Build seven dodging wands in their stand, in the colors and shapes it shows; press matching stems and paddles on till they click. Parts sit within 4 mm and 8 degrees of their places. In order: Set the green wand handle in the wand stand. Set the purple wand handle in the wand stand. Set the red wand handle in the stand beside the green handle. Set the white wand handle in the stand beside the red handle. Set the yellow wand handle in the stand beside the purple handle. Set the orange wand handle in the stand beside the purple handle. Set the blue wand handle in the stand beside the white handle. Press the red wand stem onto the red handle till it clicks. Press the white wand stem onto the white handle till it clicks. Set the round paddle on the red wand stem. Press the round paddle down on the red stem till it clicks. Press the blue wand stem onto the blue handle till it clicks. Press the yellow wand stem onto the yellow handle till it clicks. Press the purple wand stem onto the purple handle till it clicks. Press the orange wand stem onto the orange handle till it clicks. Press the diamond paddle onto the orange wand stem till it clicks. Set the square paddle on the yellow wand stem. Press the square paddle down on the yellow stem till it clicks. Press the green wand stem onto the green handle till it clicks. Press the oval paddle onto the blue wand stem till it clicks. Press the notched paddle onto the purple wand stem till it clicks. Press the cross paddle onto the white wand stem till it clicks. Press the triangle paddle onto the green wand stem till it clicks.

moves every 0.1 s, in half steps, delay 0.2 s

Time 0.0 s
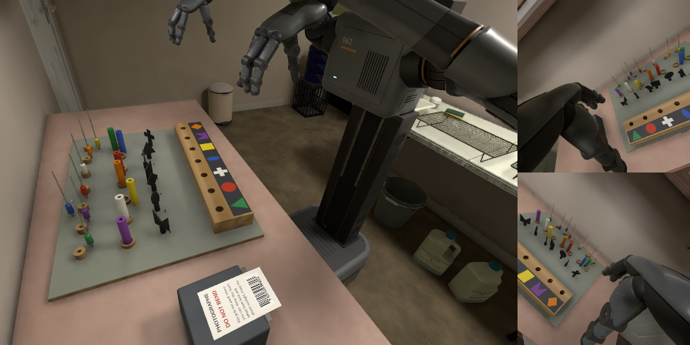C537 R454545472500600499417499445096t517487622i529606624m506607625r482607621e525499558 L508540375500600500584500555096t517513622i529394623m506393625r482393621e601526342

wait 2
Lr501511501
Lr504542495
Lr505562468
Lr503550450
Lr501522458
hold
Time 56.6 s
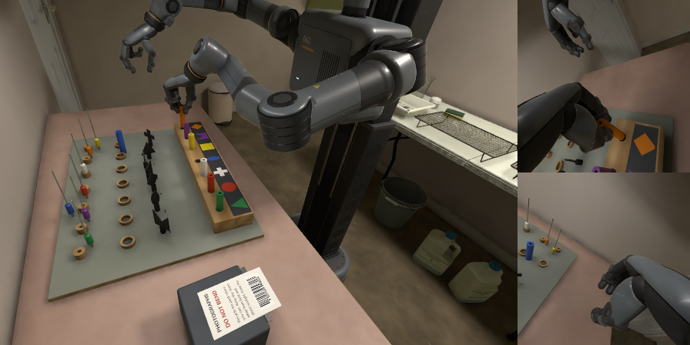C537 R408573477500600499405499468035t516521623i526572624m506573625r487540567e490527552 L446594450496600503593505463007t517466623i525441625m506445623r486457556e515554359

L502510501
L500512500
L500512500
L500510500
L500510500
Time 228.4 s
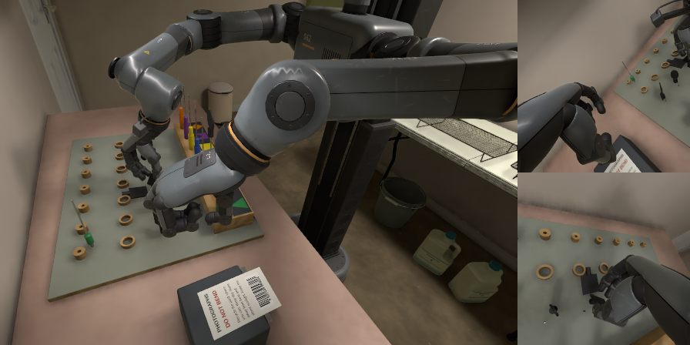C537 R440607380525596491408526531019t517529623i525566624m506564624r487540567e463538464 L480573313500600500599500515020t517479608i526428609m506456574r487460566e594515324

Rt499503500i500496500m500495500
Rt500503500m500495500
Rt500504500i500496500m500495500
R500500500t500504500i500496500m500495500
Rt500504500i500496500
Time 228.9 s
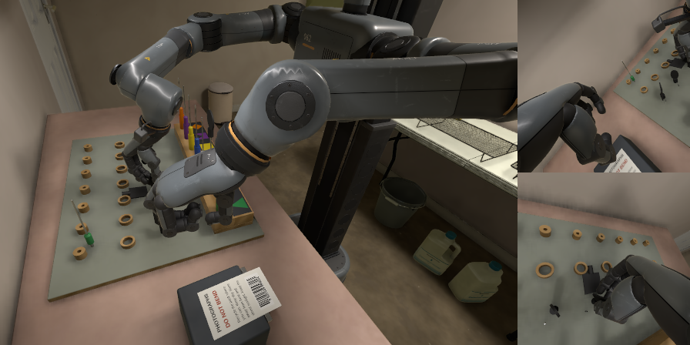C537 R440609379525596491408526530008t517534623i525561624m506556625r487540567e464539463 L481573313500600500599500515020t517479608i526428609m506456574r487460566e594515324

Rt500502500i500496500
Rt501506498i500498499m500496498
Rt503521491i499491496m500490494r500500498
Rt505534483i499485493m500483490r500500497
R501496503t505535480i499482491m500481488r500500497
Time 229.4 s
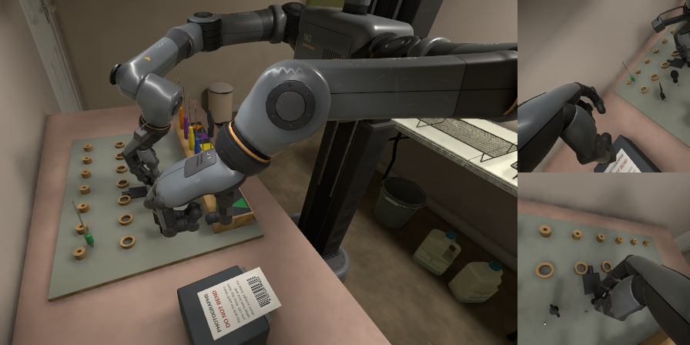C537 R440609379525596491408526530001t517537624i524556625m506552625r487540567e464539463 L481573313500600500599500515020t517479608i526428609m506456574r487460566e594515324

R500470504501498503500t505534481r500500497
R502440512501492503500r500500497
R505422535502480505500r500500497
R506416561502470510500r500500497
R508418577502466512500
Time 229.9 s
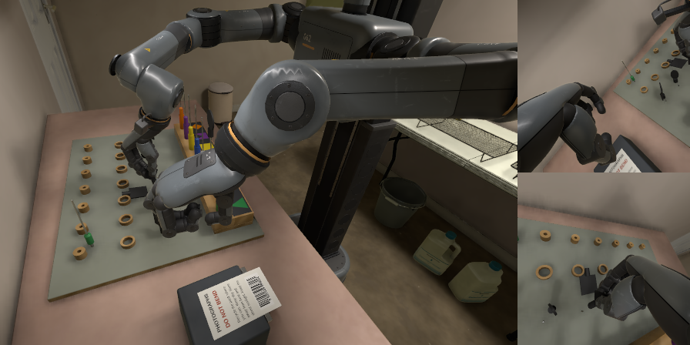C537 R440603381524597492407525528000t517541622i524556624m506551624r487540562e463536465 L480573312500600500599500515020t517479608i526428609m506456574r487460566e594515324

R508422582502464512500r500501498
R509426585502464512500
R509428585502464512500
R509430586502464512500r500501498
R509430591500464511500
